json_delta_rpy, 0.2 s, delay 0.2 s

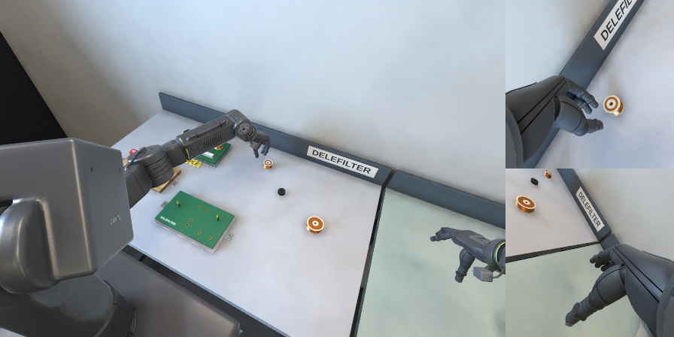R 524 -473 152, 0 0 -100, 86 50 0, 81, tips 13 -10 103, 18 89 104, 3 90 105, -11 90 102, -24 88 86. L 724 115 65, -1 0 -100, -92 39 0, 19, tips 12 -22 106, 21 -55 107, 5 -54 106, -8 -34 54, -18 -33 49. Base. Camera 63 -176 731, 62 30 -72, 46 -89 2

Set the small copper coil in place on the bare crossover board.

{"left": {"position": {"x": 0.6, "y": -1.5, "z": 0.2}, "rotation": {"roll": -0.3, "pitch": -0.3, "yaw": 0.6}, "grip": 0.61}}
